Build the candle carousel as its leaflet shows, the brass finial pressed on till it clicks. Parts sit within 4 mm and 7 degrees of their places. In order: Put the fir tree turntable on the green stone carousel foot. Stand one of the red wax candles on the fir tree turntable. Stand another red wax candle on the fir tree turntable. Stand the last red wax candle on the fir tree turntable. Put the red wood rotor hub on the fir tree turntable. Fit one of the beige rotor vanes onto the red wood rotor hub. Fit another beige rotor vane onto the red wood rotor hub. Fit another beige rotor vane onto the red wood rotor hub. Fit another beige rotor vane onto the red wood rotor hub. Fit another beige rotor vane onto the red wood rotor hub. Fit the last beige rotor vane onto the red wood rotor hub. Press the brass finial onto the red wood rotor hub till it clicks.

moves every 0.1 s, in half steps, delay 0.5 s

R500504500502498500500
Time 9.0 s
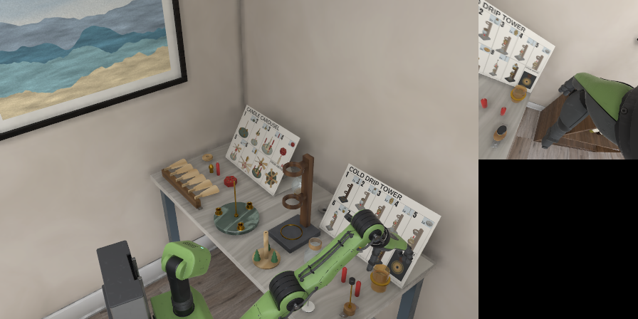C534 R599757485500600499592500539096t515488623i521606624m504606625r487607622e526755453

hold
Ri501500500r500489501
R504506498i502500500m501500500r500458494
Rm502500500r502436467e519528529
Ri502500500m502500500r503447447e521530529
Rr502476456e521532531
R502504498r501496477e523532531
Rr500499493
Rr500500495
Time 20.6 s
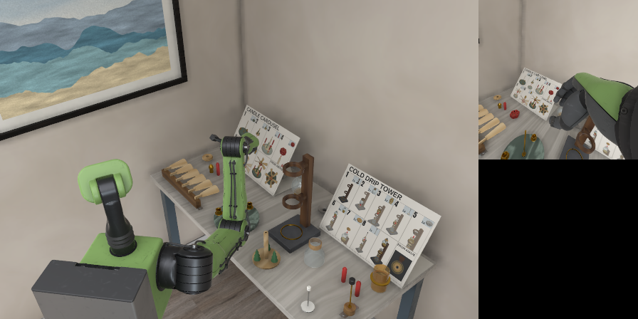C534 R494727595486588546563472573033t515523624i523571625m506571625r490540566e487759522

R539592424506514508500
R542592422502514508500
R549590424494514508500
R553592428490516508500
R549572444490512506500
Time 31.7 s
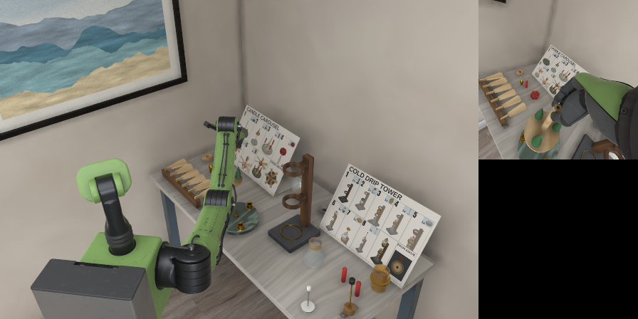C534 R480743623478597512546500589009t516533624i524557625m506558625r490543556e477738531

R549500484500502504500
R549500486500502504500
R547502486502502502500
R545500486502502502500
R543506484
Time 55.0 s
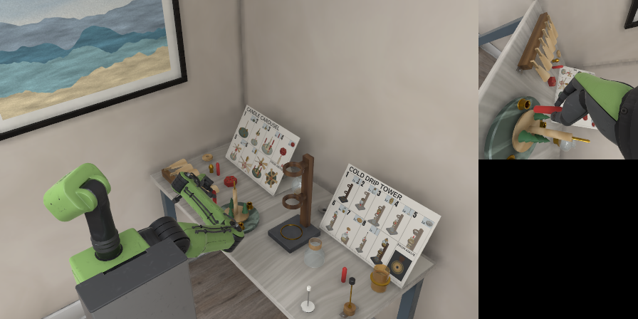C534 R462796624565574514481498598005t515533625i516560625m506545563r490543555e480775534

hold
hold
R512500491502496502500
R512506491506492502500
R512510491504492500500
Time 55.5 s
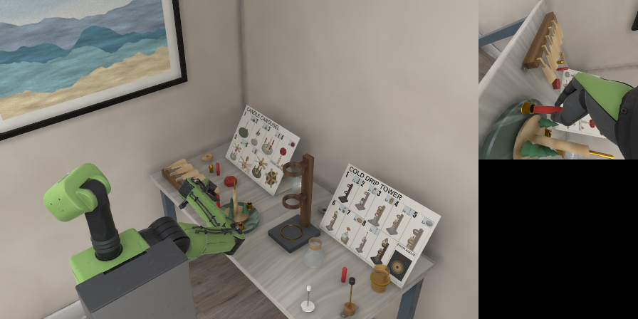C534 R463803627565574518475498597005t515533625i516560625m506545563r490543555e481776532

R512512493502494500500
R510518494500494500500t502509497
R510520494500492500500
R510512494
R510500496
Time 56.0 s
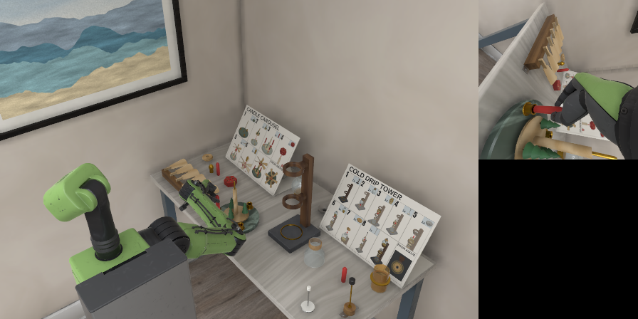C534 R463805627563574523472495596005t515533625i516560625m506545563r490543555e484776530

hold
hold
hold
hold
R512492493
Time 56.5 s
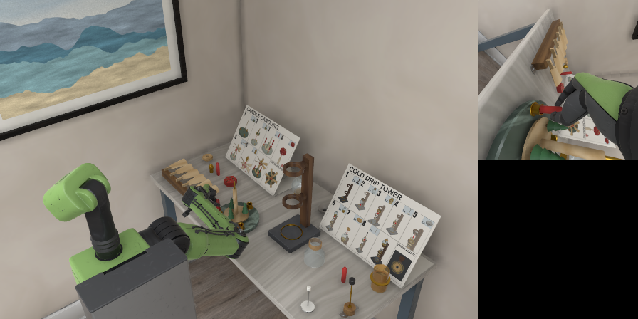C534 R463810626562574526467495594004t516533624i516560625m506545563r490543555e485777529

R514492493
R516490493
R514490493500500500500
hold
hold
Rt500507498i500494498
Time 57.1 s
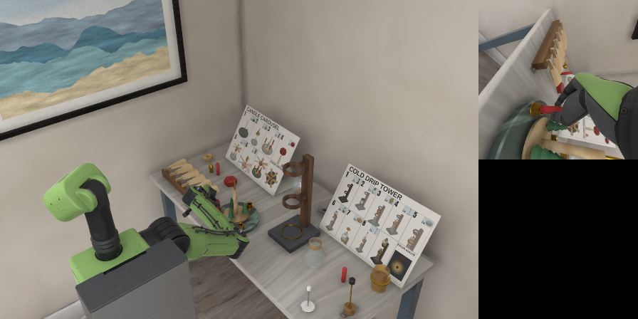C534 R463809626563574526467495594005t516533624i516560625m506545563r490543555e485777528

Rt500503499i500498499
Rt500499500i500501500
R510496496t500498500i500502500
Rt500497500i500503500
Rt500496500i500504500
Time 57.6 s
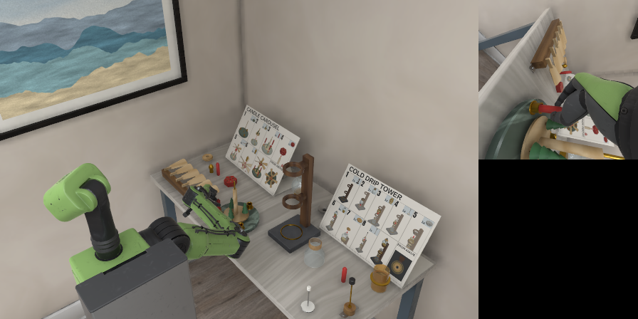C534 R464809626563573526468495594005t516533624i516560625m506545563r490543555e485777528

Rt500493500i500506500m500499504r500498504
Rt499494500i499505500r500499505
Ri499504500m500500506r500500507
Rm500500506r500499506
Rm500500503r500499505
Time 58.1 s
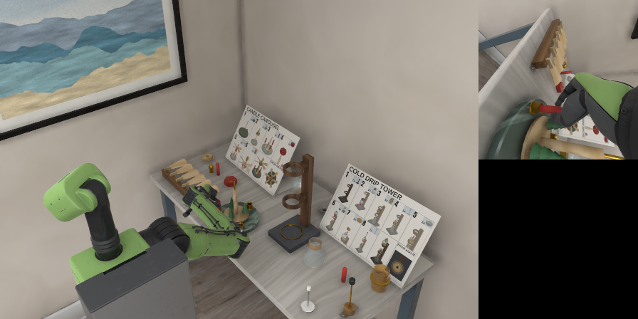C534 R464809626563573526468495594010t516530624i516564625m506545563r490543555e485777528

Rm500500502
R510492494m500500502r500500502
R500482490m500499503
R489470486m500500502
R481460485m500500502
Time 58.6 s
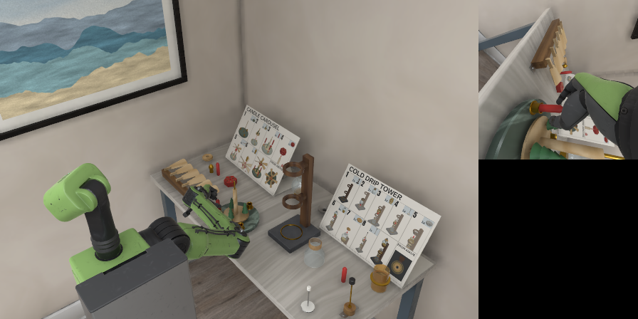C534 R464809626563573526468495594018t515524624i515570625m506544571r490541564e485777528

R479458485500498500500t500497500i500502500
R472470493498490498500
R466486504496482496500
R466496510494480494500
R472498509496482494500
